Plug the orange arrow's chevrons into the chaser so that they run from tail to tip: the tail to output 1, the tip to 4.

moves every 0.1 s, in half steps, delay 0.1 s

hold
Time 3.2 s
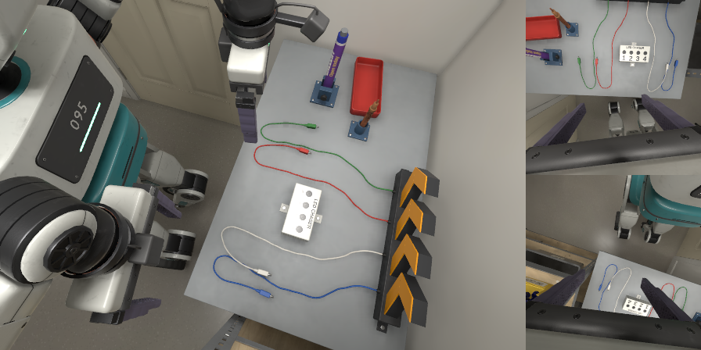C569 R458617256500600500512500599128e421563192 L495612326500600500488500401128e467556394

B500500495
B500500485
B500500478
B500500483
hold
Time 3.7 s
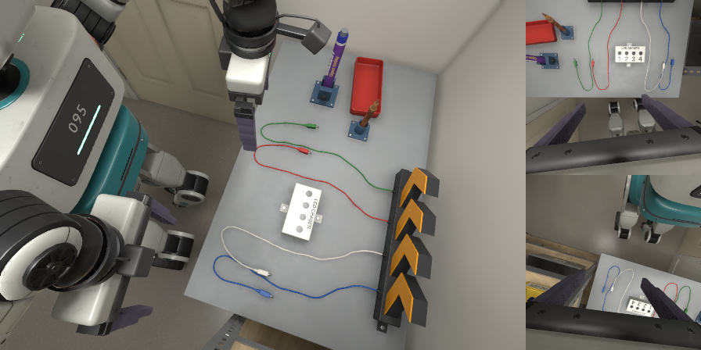C569 R455617253500600500517500599128e417563191 L496612320500600500483500401128e470556391

hold
hold
hold
hold
R506510501500510498460 L505512505500490498460
R512520501500524496460 L509524511497478494460
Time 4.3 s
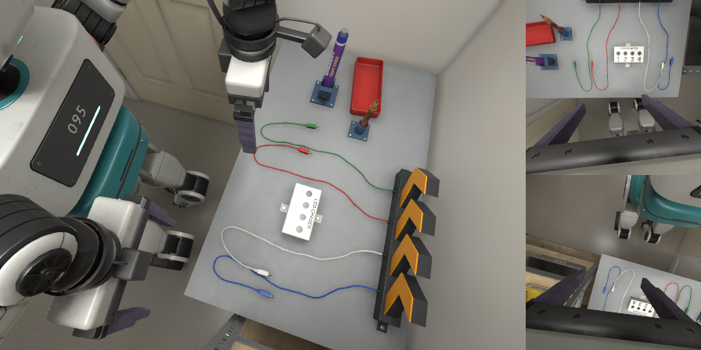C569 R455617253500600500517500599128e415563191 L496612320500600500483500401128e471556390

R518534502499542492460 L514540516495458491460
R525544503498560486500 L519552522491438489500
R529548503500574482460e500494504 L521556522486426487460e487506544
R530548502504582481460e498490504 L523556522484420486460e483502540
R528544501506584479460 L520552520482418486460e484504538
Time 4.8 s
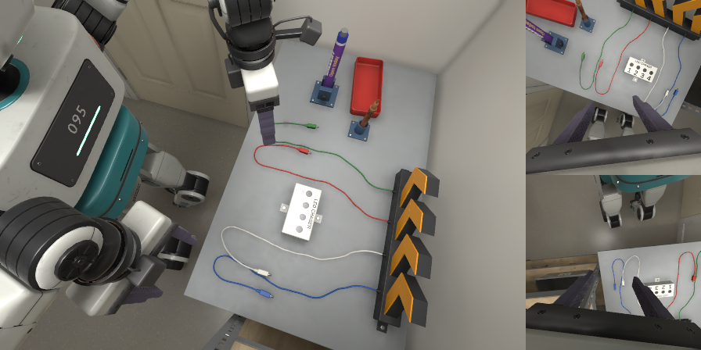C569 R461627253510599497559497581088e416563191 L500624325510599496528493404088e469558399

R526542501508582479460 L520552520479418488460e486506536
R526542501511582477460 L522550520475418489460
R526540501515582476460 L522548518471418489460
R524540501517582476500 L520548516469420492500
R526540501519582476500 L520548516467420492500
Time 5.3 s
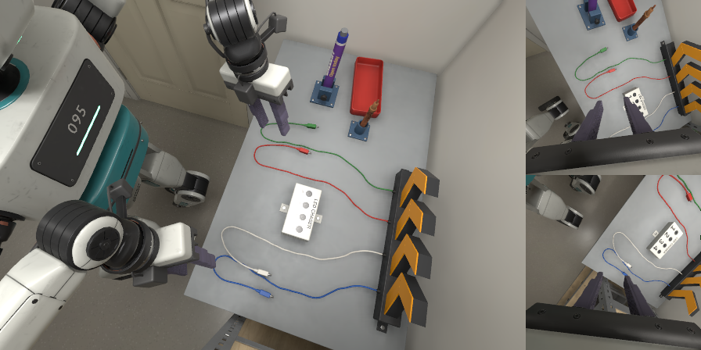C569 R468639254526596492596476515048e418562193 L506638330528595489584470455048e465560408

R526540501523580475500e520502512 L522548518463420494500e495518523
R526540499525578473500 L522550518459422495500e497524525
R526542499527578473500 L520552518457424495500e503546530
R526542501529578472500 L522556518455426497500e508570537
R528544501533576470500 L526560519453428497500
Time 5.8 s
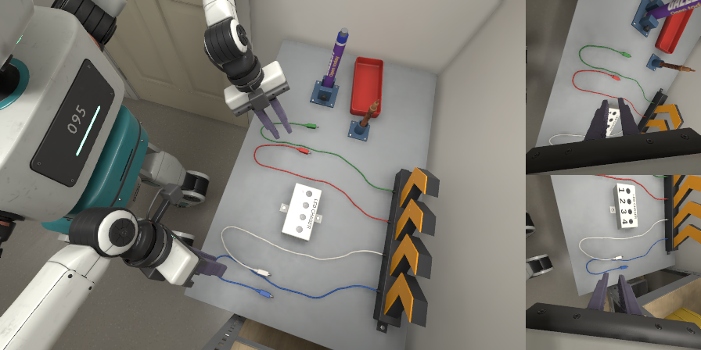C569 R476650254541590487570460441022e425563196 L512652335544588482586464535022e465568416

R530546500535574470500 L529564521451430498500
R530552498537572470500 L529566521451436498500
R534556500539570469500 L527566521456444499500
R534558500539566469500 L522552518468462500500
R534556500535556472500e535572510 L515532510482480500500
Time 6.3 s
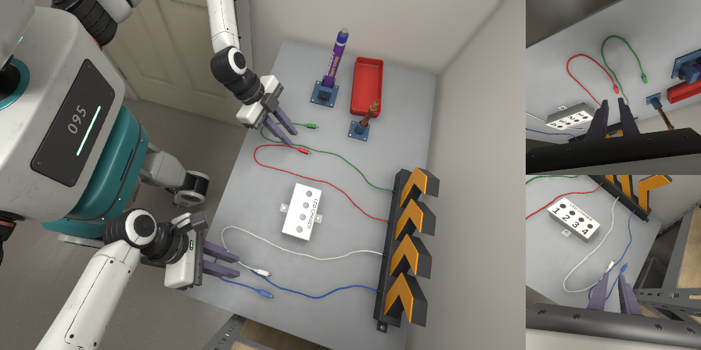C569 R484664254554582483503477403022e437577198 L519670340557579477545493589022e465590424

R526546501526538479500e523556507 L507514505492492499500
R518530500515522488500e513536505
R508514499507510495500e504518504
hold
hold
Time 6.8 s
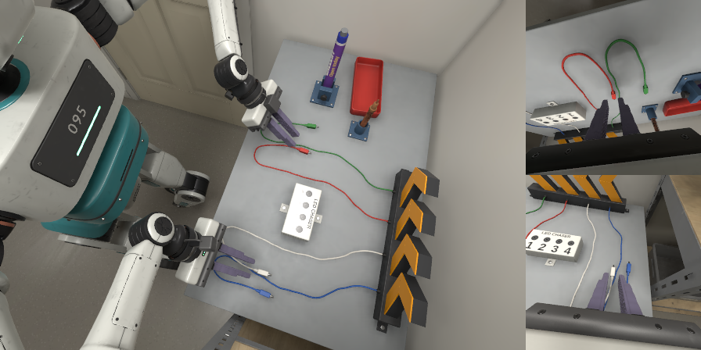C569 R490675254561577480470500405022e443590200 L521675342560576476537500593022e464594426

R500500500500500500500
L502500500
L508502497
L517506492
L531514488e521500473
L539524485e526502467
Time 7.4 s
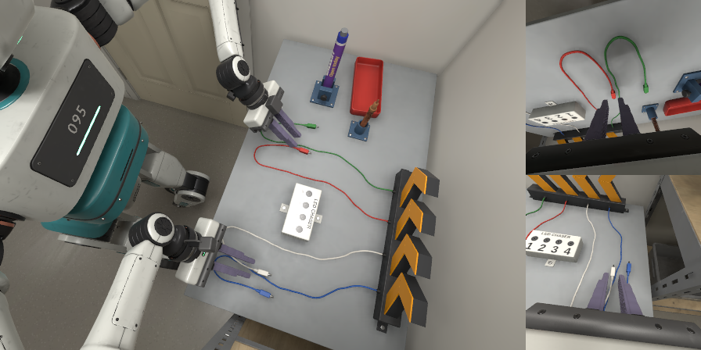C569 R490675254561576480469500405022e443590200 L523675341560576476537500593022e466594425

L529532489502500500500
L515536494
L506530499
L502520500
L500510500
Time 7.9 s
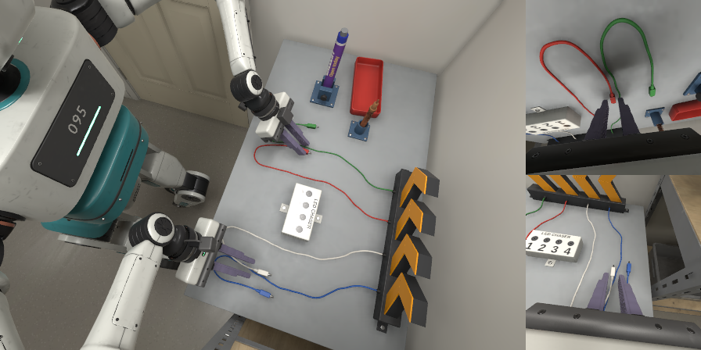C569 R490675254561577480469500405022e443590200 L529683339560577477537499593022e470597419

hold
hold
L500500500500500500478
hold
hold
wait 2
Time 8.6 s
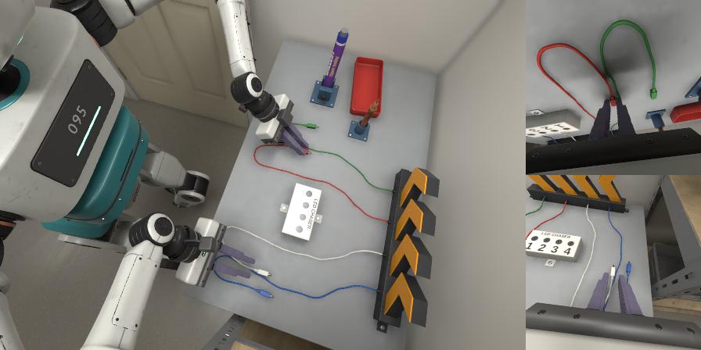C569 R490675254561577480469500405022e443590200 L529685339560577477537499593011e471598419

hold
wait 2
L498488500
L498472498502502500500
L495452491511518495500
L491438479525536489500e501448492
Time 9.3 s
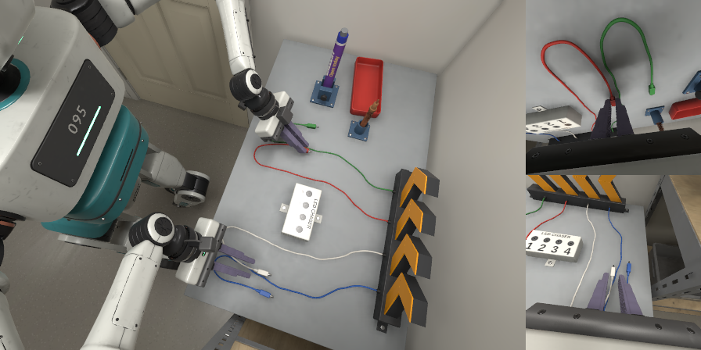C569 R490675254561577480469500405022e443590200 L529681338560577476539497592011e470597419

L490440467536550482500e506454485
L489450459544560479500e511464477
L489462455546566477500e513462472
L488470453545566475500e513472472
L488476453545564475500e514476468
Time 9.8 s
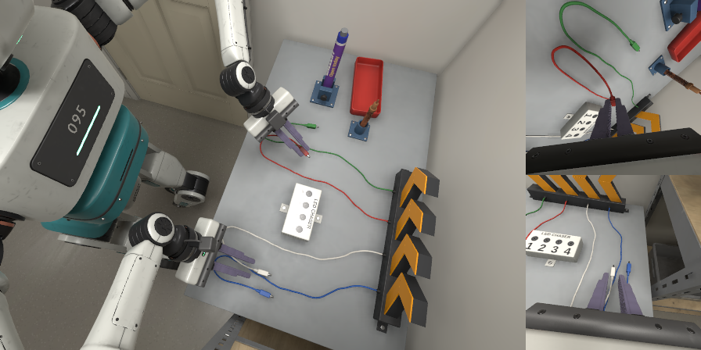C569 R490675254561577480469500405022e443590200 L526667328561574472575458551011e472585415

L490480453545564475500e514480468
L491484455545564473500e514484464
L493488455545562471500e513478460
L493490455547562470500e514484462
L493494457547562470500e512486464
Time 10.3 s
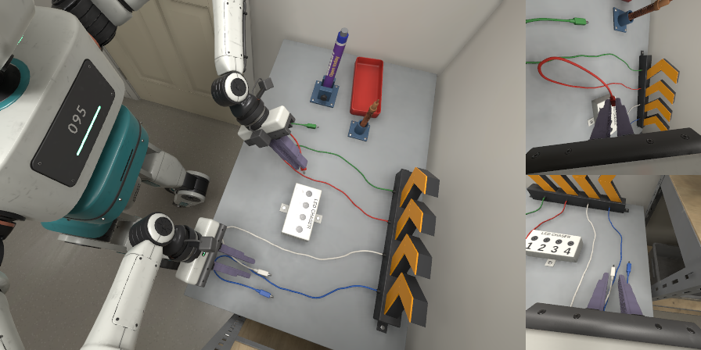C569 R490675254561577480469500405022e443590200 L523662315562572467569431480011e476579405

L493496459547562470500e512490464
L493496457547562468500e511490458
L493500457547560468500e511492460
L495502460546560466500e510498465
L498504462546560466500e508498463
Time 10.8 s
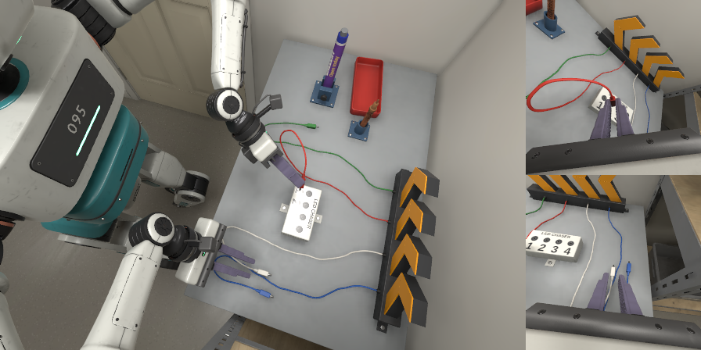C569 R490675254561577480469500405022e443590200 L521661303562569463519441422011e479576394

L499506460548558466500e510504465
L499506460548558464500e510512469
L502510462546556464500e511514471
L506516463540550467500e510516467
L510518465533542472500e508514467
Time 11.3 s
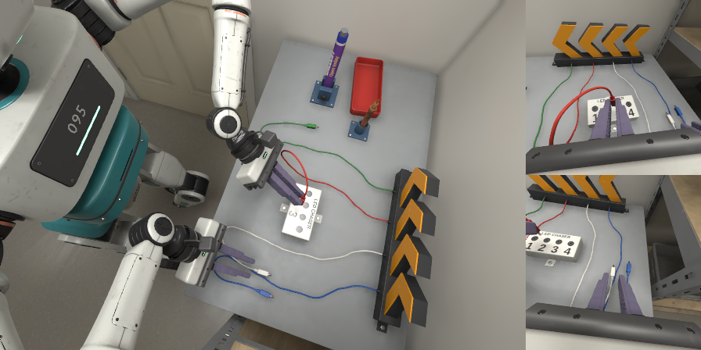C569 R490675254561576480469500405022e443590200 L521663293563566458457485411011e482578385

L511520473520524486500e507522477
L510516481507508495500e507526489
L505510491
hold
L500500500
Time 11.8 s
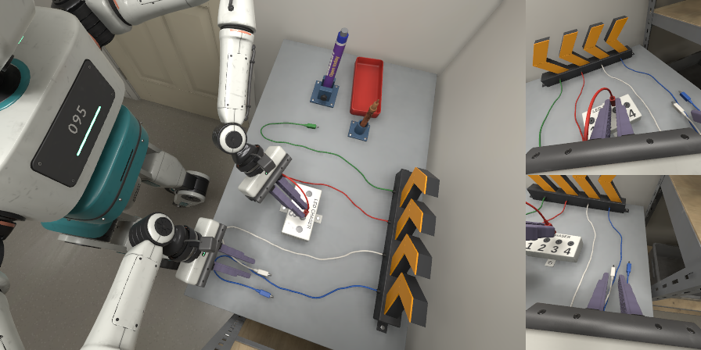C569 R490675254561577480470500405022e443590200 L524668287563565457443501418011e484583379

hold
L500502500
L498510500
L496518500
L498520500498500500500
L500520500
L500516502
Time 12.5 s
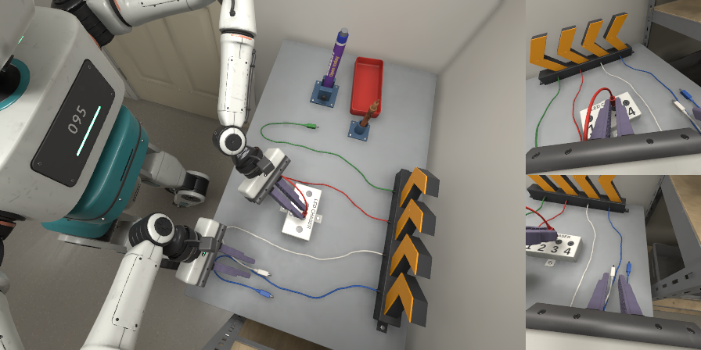C569 R490675254561577480469500405022e443590200 L523671287563565457443500418011e484586379

L500514502
L498516502
L496518502502500502500
L492524503
L491528505505500505500
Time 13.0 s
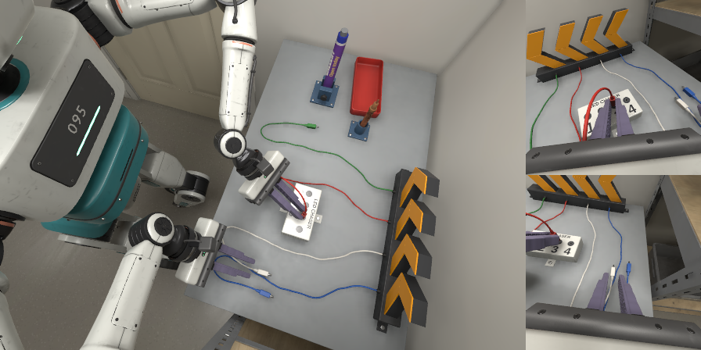C569 R490675254561576480469500405022e443590200 L523674287563564456443500418011e485589379

L489534507505500509500
L489534507
L487536508505500509500
hold
hold
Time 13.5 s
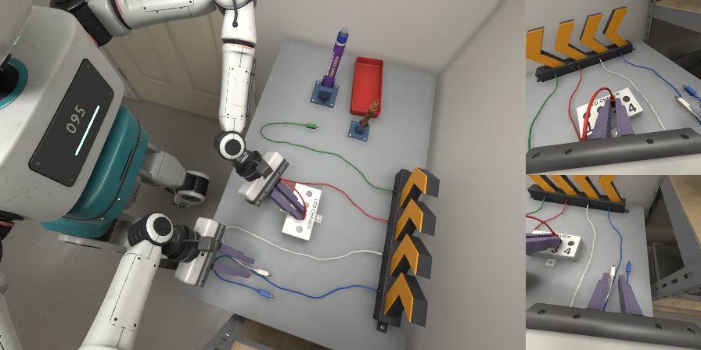C569 R490675254561576480469500405022e443590200 L523675287564563456444500417011e485591379

hold
L487540510
L485542510508502513500
L491530507505500511500
L496514502503500508500
L498504502502500504500
L500498500
L500496500
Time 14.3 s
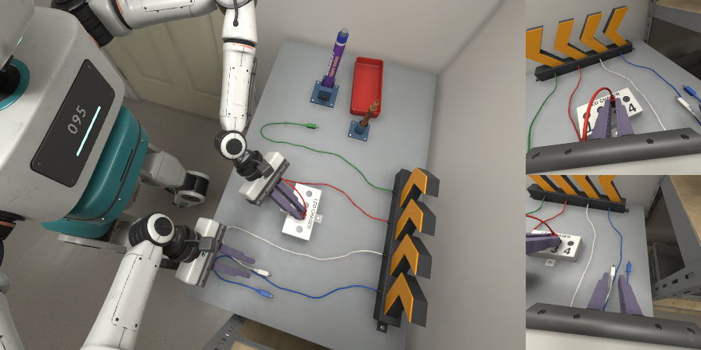C569 R490675254561577480469500405022e443590200 L523675287563564456443500418011e485590379

L500496500500500500500
hold
hold
R498500500500500500494 L500496500500500498510
hold
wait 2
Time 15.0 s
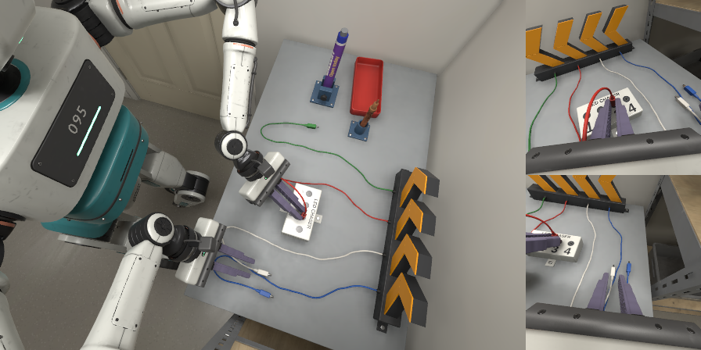C569 R490675254561577481470500405022e443590200 L523675287563565457443500418011e485590379

hold
hold
R502502500 L498502502
R510504497 L491498507
R518506496 L481492512
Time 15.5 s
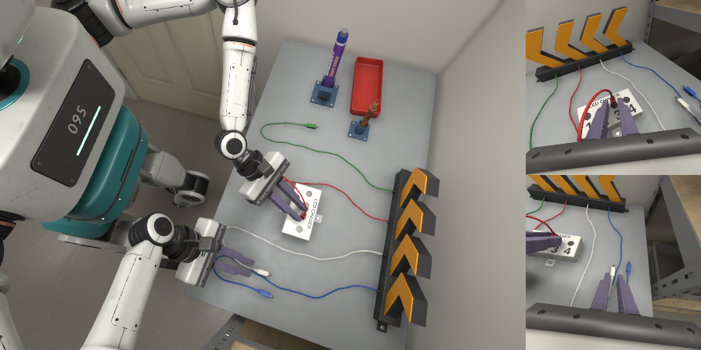C569 R490675254561577480469500405016e443590200 L523675287563564457443500418021e485590379

R529512493500498500500 L466482522
R537522490 L452468534
R529532491500498500500e502512502 L444452539e488458538
R516536496500498500500e507514505 L442442539e484448536
R506530499 L452438534
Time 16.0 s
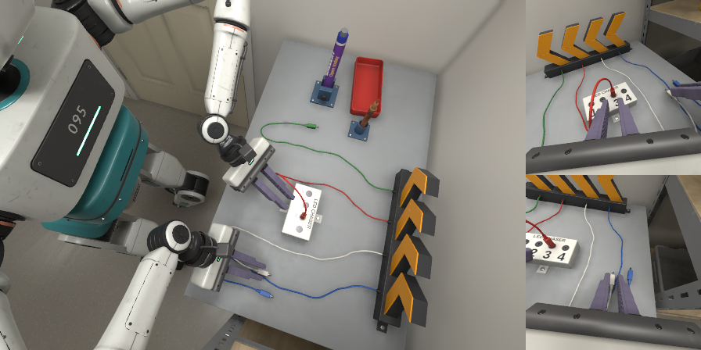C569 R497680252561577481471500404016e443592200 L513667294563564456443500418021e483584386

R502520500 L463442525
R500510500 L476456517
L489472509
L496488502
hold
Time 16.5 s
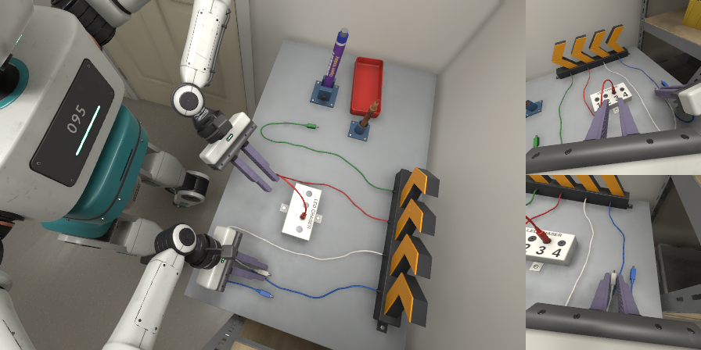C569 R498684252562577481471500404016e444595201 L504654301563564457443500418021e479574393

L500500500
R500500500500500500484
hold
hold
hold
hold
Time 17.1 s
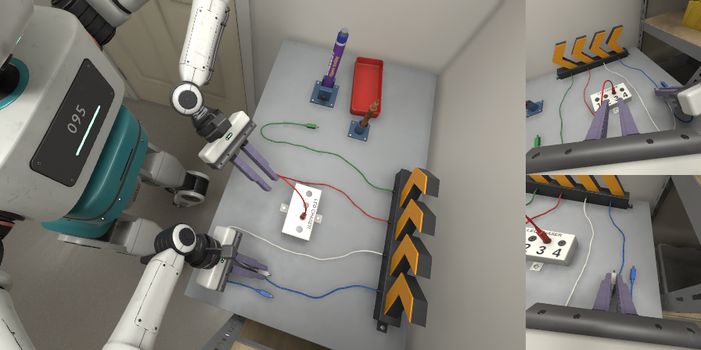C569 R498684252562577481471500404011e444595201 L504653301563564457443500418021e479573393

hold
R500486500 L504496514495494505500
R498468502500498500500 L509492529487484512500
R499442508494490501500 L516490550474468521500
R501420512486480504500e490436503 L520490568465454528500
R509404523472464505500e496416519 L521492576458444533500
